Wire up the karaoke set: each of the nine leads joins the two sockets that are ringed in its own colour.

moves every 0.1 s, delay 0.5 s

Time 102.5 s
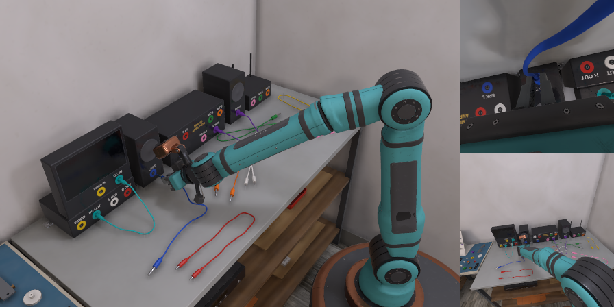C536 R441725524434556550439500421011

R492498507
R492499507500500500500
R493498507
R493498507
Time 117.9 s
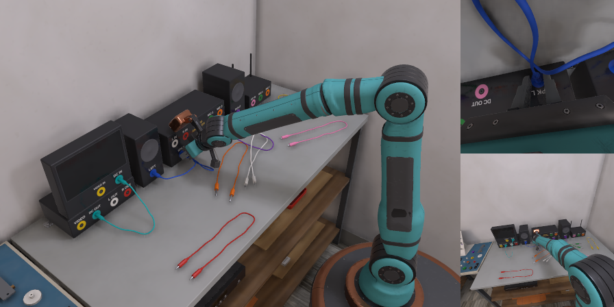C536 R454727559444571543439500421029

R529457483505492492500
R533456482508485485500
R533462483510479478500
R531472485509475474500
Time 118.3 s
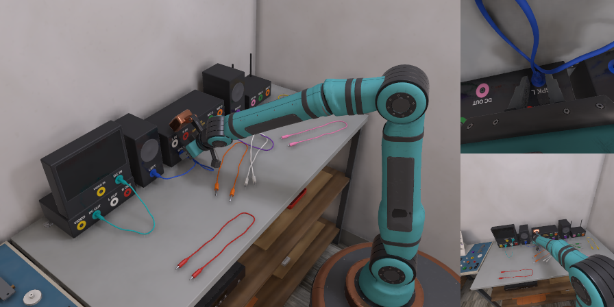C536 R455726559444571543439501420029

R529478487506472472500
R529482488503469473500
R529483488501467474500
R530486488498466477500
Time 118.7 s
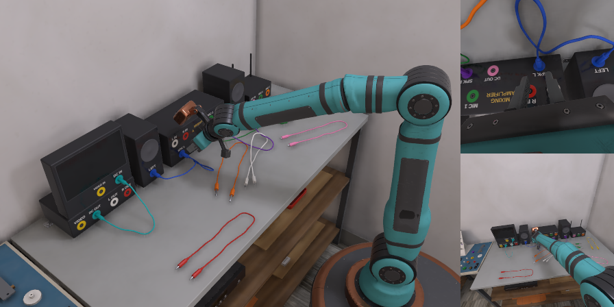C536 R464713554447574542448511415029

R530488488495465479500
R530492489493464481500
R530494489491463483500
R530497488489462485500
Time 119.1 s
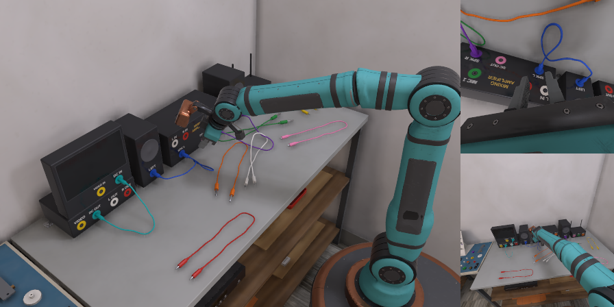C536 R473706550459585533484529406029

R530500489486462488500
R530502489484462491500
R529504490482463493500
R528506491481464496500
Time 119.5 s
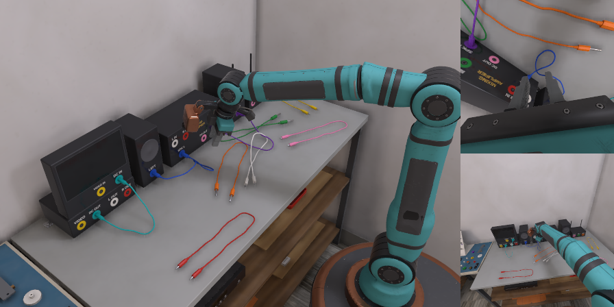C536 R482703546471595515528523407029

R527508491479464499500
R526510492477465502500
R525511492476466504500
R524512492475468507500
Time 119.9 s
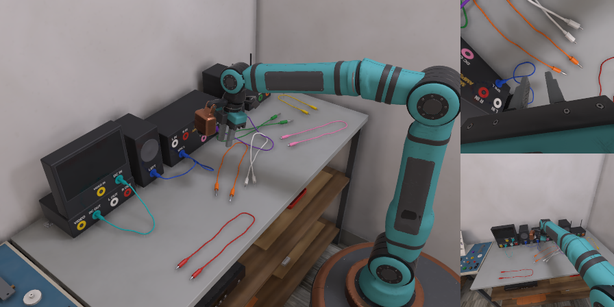C536 R492703542483598491567505426029

R525513492474470509500
R526515492473473510500
R528519492473477510500
R527524493476483508500
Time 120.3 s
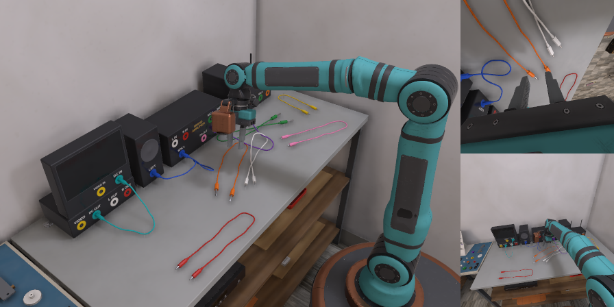C536 R501705539493593463591491459029

R522528494482489505500
R515525496489495501500
R508516497
R504507499
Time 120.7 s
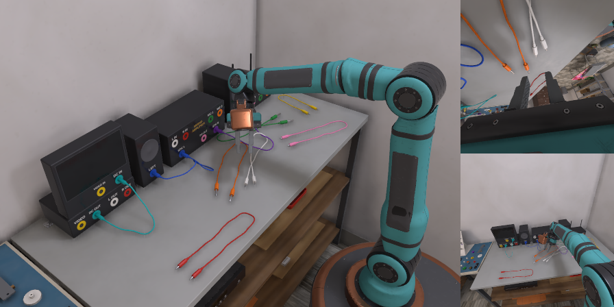C536 R508710536501578437600494494029

hold
hold
hold
R501509496501499500493
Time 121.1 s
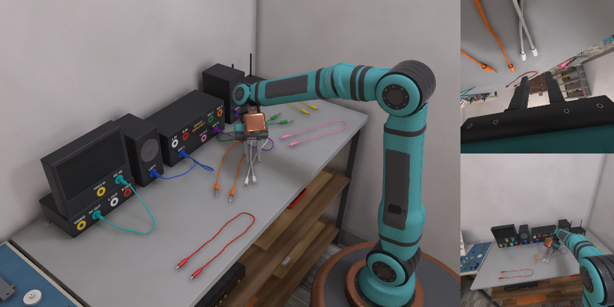C536 R515718534505564424600500507029

R502518492
R502527491
R502528492501499501500
R502526495
R501520497
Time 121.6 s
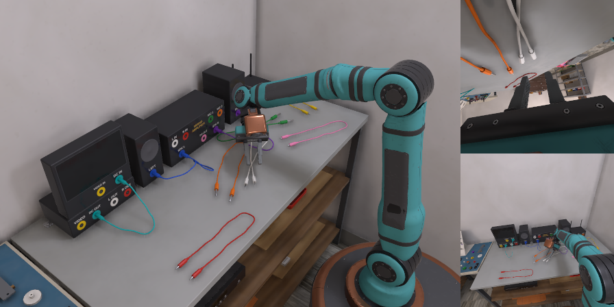C536 R515719534505564423600500507029

R501513499
hold
hold
hold
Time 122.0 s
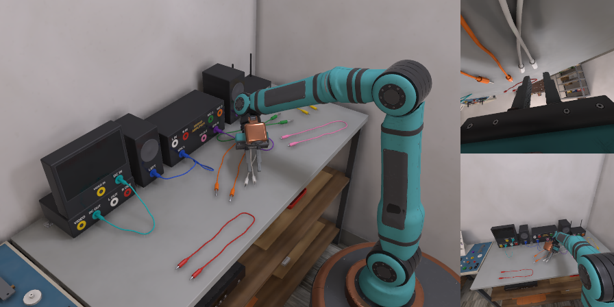C536 R516727532506564424600500508022

hold
hold
hold
R501499499500500500478
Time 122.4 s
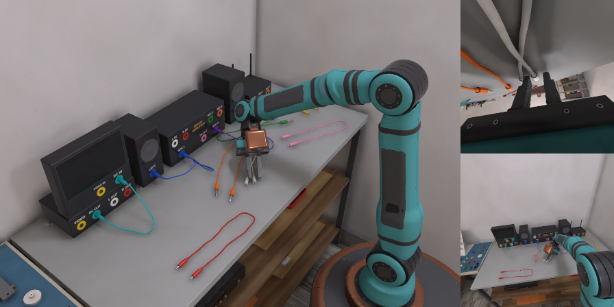C536 R516732531506564424600500509022

hold
hold
hold
hold
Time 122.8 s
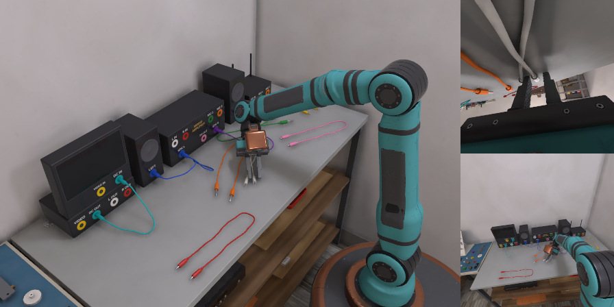C536 R516732531506565424600500509022

hold
R500484505
R499468512501501500500
R500449520504502504500
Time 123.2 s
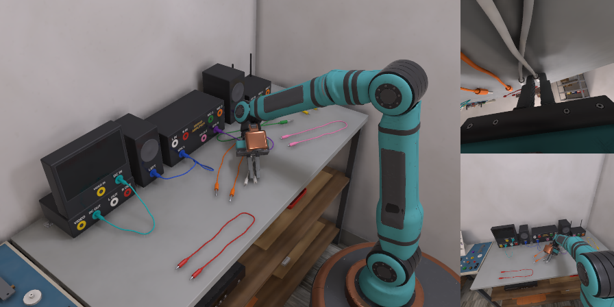C536 R516732531506565424600500509010

R502438525507504507500
R505431529511506510500
R508428531513508511500
R512429533514510510500
R515430535514512509500
R518431536515513508500
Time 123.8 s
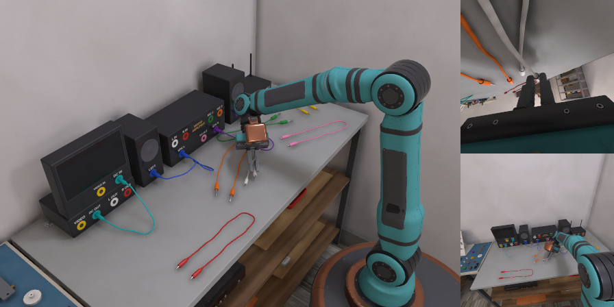C536 R516725535505566425600501508010

R521432538515515507500
R522432538516517506500
R523432539516518505500
R523432538516519504500
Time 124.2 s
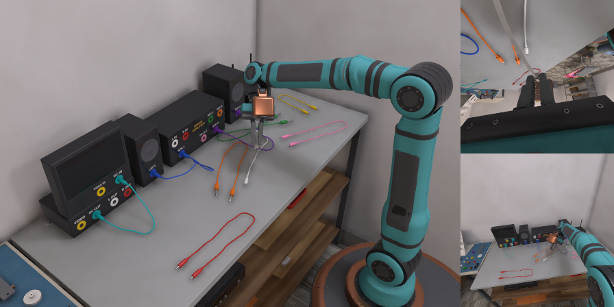C536 R518702545492575434599512501010

R523432539515521504500
R522431539515522504500
R522430540515523504500
R523431540514525504500
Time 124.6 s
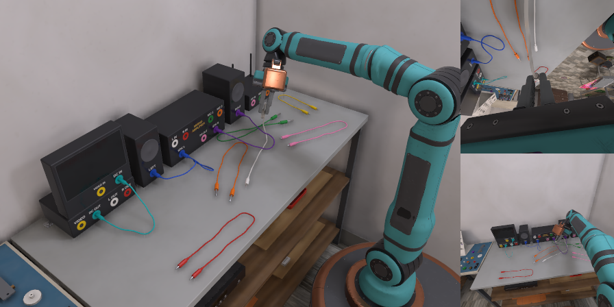C536 R524680557476583450597521487010

R523430540514526504500
R522429539513527505500
R520427538513527506500
R518426537513526507500
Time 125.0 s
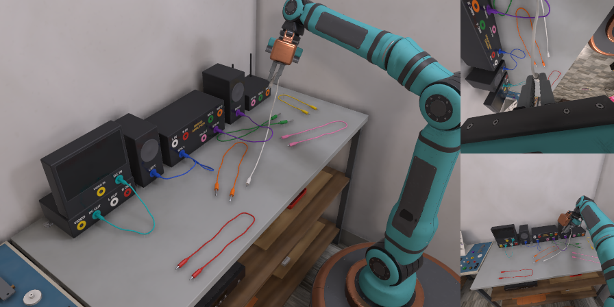C536 R531658570463588472591529470010

R516424534513525508500
R513422531513524509500
R510420528513524511500
R507419526513522512500
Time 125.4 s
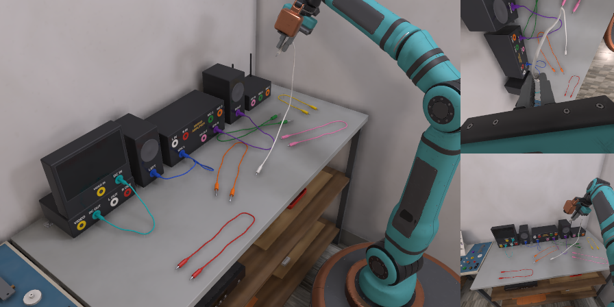C536 R539635584455589497578538451010

R503418522513521513500
R495419510512517514500
R485424495511514515500
R472442473507508515500
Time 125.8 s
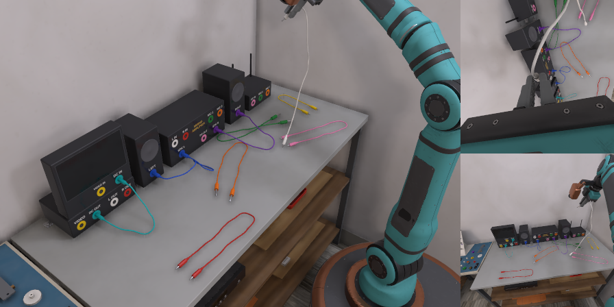C536 R544611595451584523558551437010

R462462453503504514500
R455482439499500512500
R453494433497498511500
R452503431495497509500
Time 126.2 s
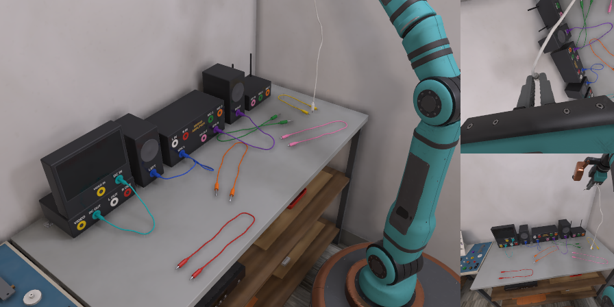C536 R546584603448572546535566434010

R451506430494496509500
R451507430494495509500
R452507430493495509500
R452507430493494509500
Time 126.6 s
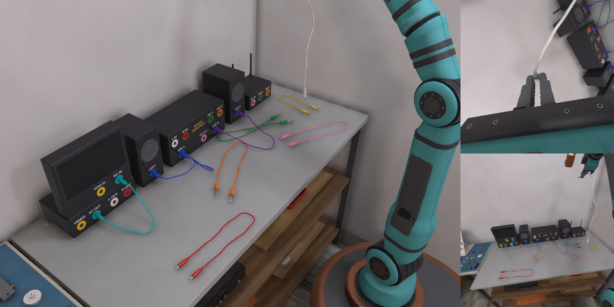C536 R535569591442561554519574435010

R452507429492494509500
R451507429492494508500
R451508429492494508500
R451507429492494508500
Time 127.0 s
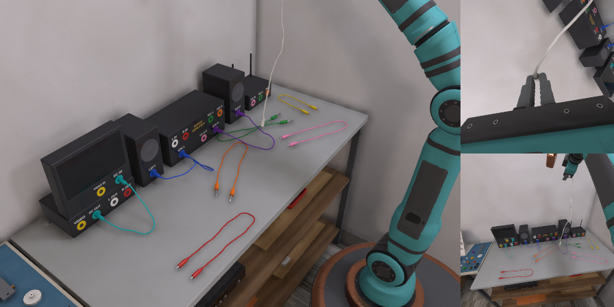C536 R520570570434558549513572432010

R452508429491494508500
R452507429491494508500
R452507429491494508500
R451508429490494507500
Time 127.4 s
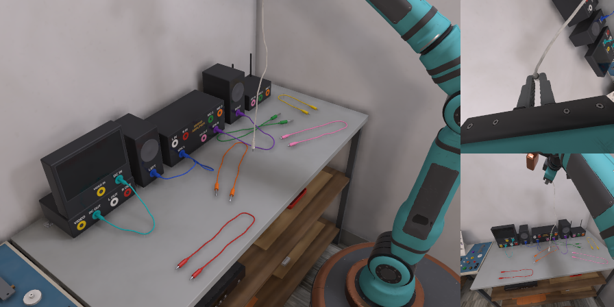C536 R504573548426554541510568427010

R451508429490494507500
R451508429490494507500
R452508429490495506500
R452508430490496506500
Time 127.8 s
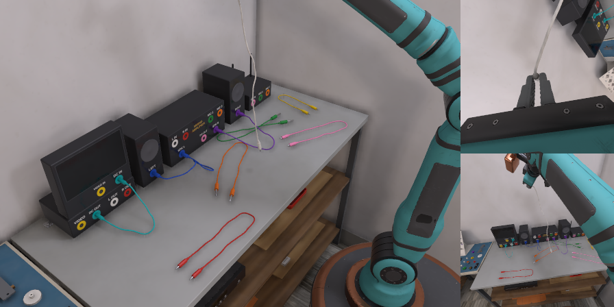C536 R488575525420550532508562422010

R452508430489496506500
R452508430489496506500
R453507430489496507500
R453508431489497506500
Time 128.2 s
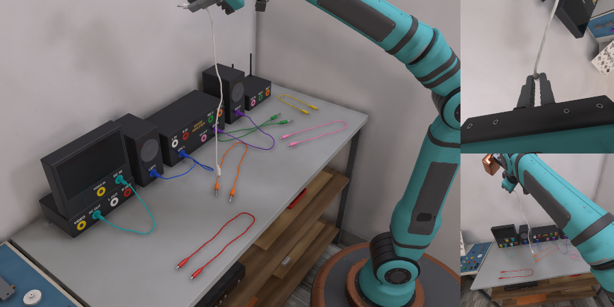C536 R472577503414546522508554416010

R454511435489498506500
R461524454489501504500
R473537479490504501500
R492545513490508500500
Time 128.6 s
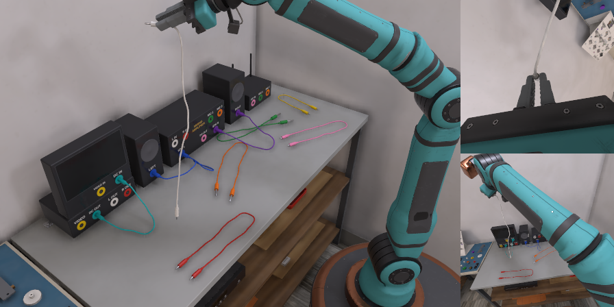C536 R456579481411543513508544411010

R509546540490512499500
R521545557490514500500
R526543564490516500500
R527543566491516500500
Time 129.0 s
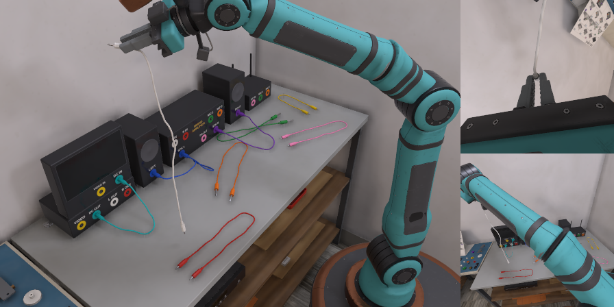C536 R440584460408538507507534406010

R527543567491517501500
R528543567491516501500
R529543567491516502500
R528543567492516502500
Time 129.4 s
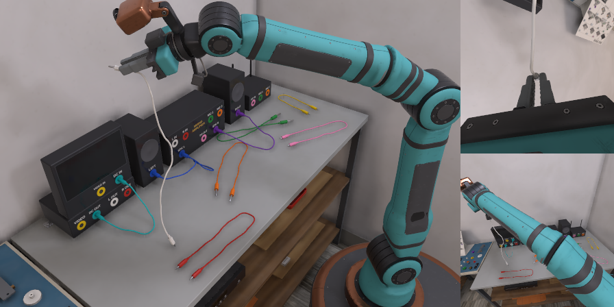C536 R440599468409539513496522403010

R528543567493516501500
R527544566493516500500
R527546565493516500500
R525551561494515499500
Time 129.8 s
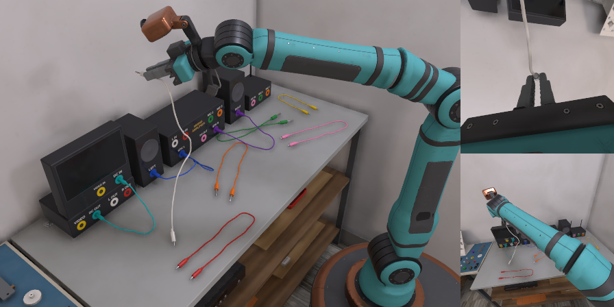C536 R448613490412540524479511403010

R522557555494514498500
R518564547494512496500
R514566537495509494500
R509549524497506495500
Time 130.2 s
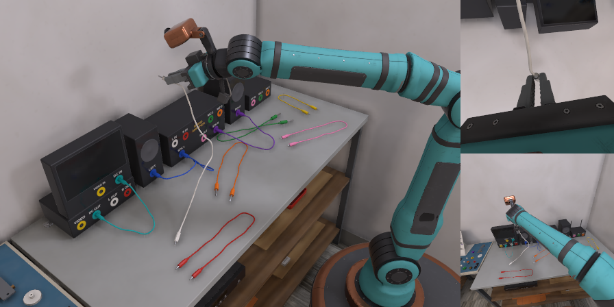C536 R457628511416541535462502407010

R505527512
hold
hold
hold
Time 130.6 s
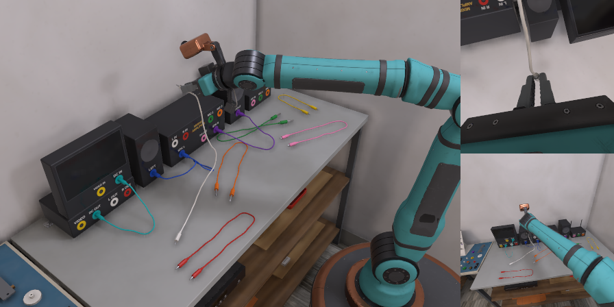C536 R464646530423545545448496415010

hold
R501525504498501497500
R501551508496503494500
R499572512495503491500
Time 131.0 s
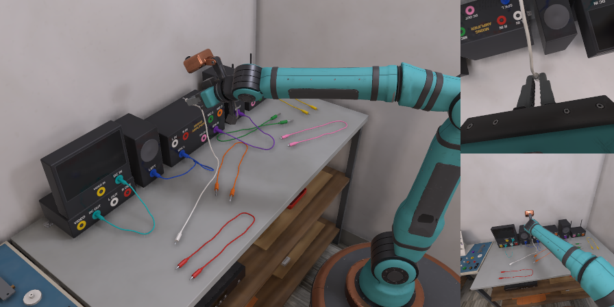C536 R466658536427549547444496417010

R497577514495503490500
R492572516496503490500
R488564518497503491500
R483549519498503493500
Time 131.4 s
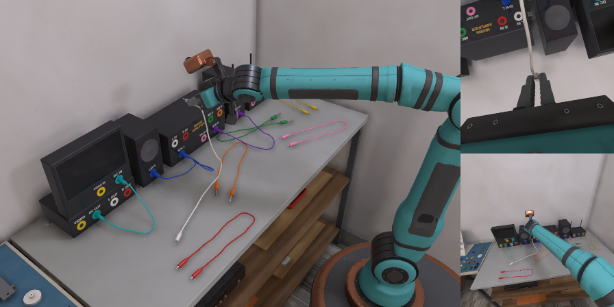C536 R466660536428550547443496418010

R482535517
R487519512
hold
hold
